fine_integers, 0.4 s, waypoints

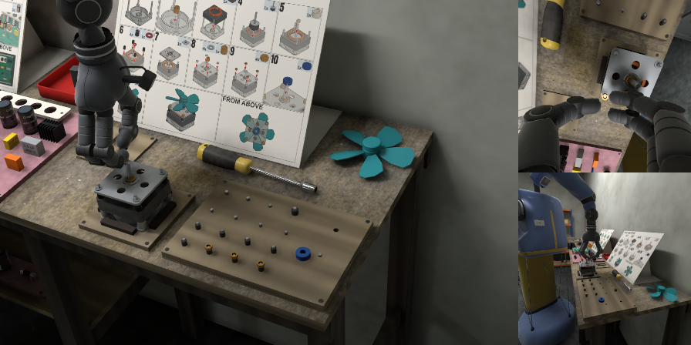R 593 60 75, 0 -1 -100, -38 -92 1, 11, tips 0 -17 159, 15 16 160, -15 16 160. Camera 787 -917 766, 2 79 -62, 99 -9 -7
59293,5976,7498,30749,-6085,-51,1066,0,-1709,15861,1517,1611,16024,-1517,1604,16023

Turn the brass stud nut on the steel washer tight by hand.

59390,5910,6746,30826,-5898,-62,1050,0,-1651,15861,1517,1552,16010,-1517,1568,16006
